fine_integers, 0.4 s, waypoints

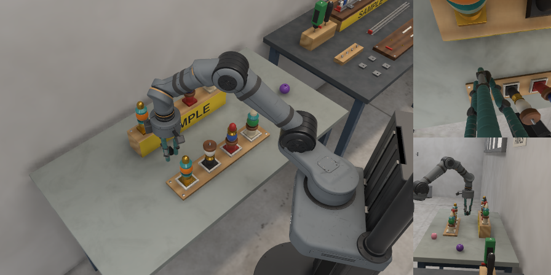R 598 -108 925, 0 0 -100, 0 -100 0, 31. Base. Camera 276 707 2027, 14 -63 -76, -98 -22 0
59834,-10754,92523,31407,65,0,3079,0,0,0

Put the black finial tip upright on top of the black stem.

57494,-11210,96320,30657,6788,10,2607,0,-4,-1
